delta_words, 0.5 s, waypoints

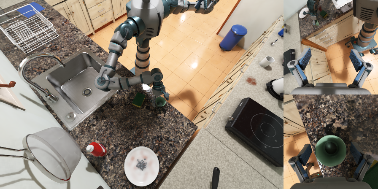R 160 802 323, 24 85 -46, -88 -1 -47, 96. L 396 476 839, -53 63 -57, -41 41 82, 96. Base. Camera 845, 3 90 43, 100 -4 0

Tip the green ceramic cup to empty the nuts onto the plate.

R left 18 up 67 away 33 L right 0
